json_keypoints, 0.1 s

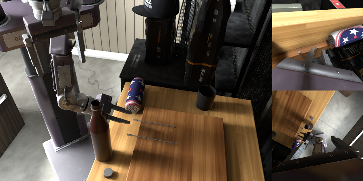R 443 -57 418, 0 0 -100, 0 -100 0, 110. L 437 148 65, 30 77 -57, -60 61 51, 28. Camera 1013 -172 818, -62 39 -68, 53 85 0
{"right": {"points": [443.4, -56.8, 537.8, 443.1, 8.2, 417.8, 443.3, -121.8, 417.9]}, "left": {"points": [401.3, 55.6, 133.4, 422.5, 162.5, 77.6, 451.7, 132.8, 52.9]}}

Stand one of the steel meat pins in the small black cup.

{"right": {"points": [443.5, -56.3, 537.6, 443.3, 8.6, 417.6, 443.5, -121.4, 417.7]}, "left": {"points": [397.6, 51.9, 126.7, 420.8, 158.7, 71.5, 450.4, 128.8, 47.4]}}
